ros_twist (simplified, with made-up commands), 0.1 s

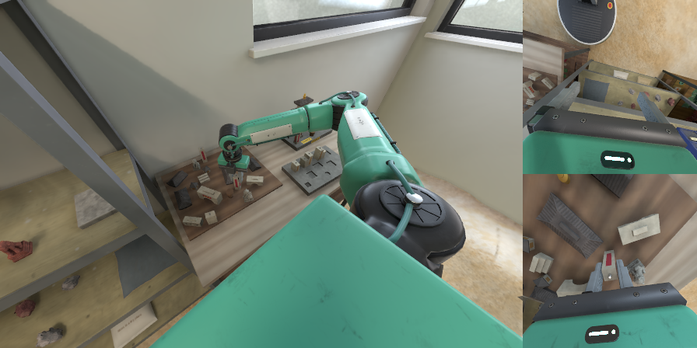R 536 -285 926, 0 0 -100, -81 -59 0, 26. L 316 279 1222, 0 0 -100, 0 100 0, 110. Base. Head -41 48. Camera 114 -52 1483, 50 -44 -75, -66 -75 0

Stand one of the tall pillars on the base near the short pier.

right_twist: {linear: {x: 0.000, y: 0.000, z: 0.000}, angular: {x: 0.00, y: 0.00, z: 0.00}}
right_gripper: {position: 0.000}
left_twist: {linear: {x: 0.000, y: 0.000, z: 0.000}, angular: {x: 0.00, y: 0.00, z: 0.00}}
left_gripper: {position: 0.110}
cmd_vel: {linear: {x: 0.000, y: 0.000}, angular: {z: 0.00}}
head: {pan: 0.00, tilt: 0.00}
